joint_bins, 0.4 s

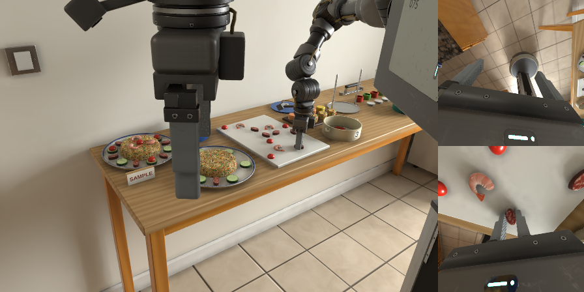R joints 58 80 -112 122 -43 -30 -43, 234 -464 26, 0 0 -100, -30 -95 0, 20. L joints 139 38 -135 99 -75 35 140, 514 369 441, 0 0 -100, 0 -100 0, 110. Torso joints 888. Camera 477 669 604, 4 -89 -46, -100 -5 1

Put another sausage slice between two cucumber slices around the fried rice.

136 132 133 138 111 128 140 40 128 128 128 128 128 128 128 255 128
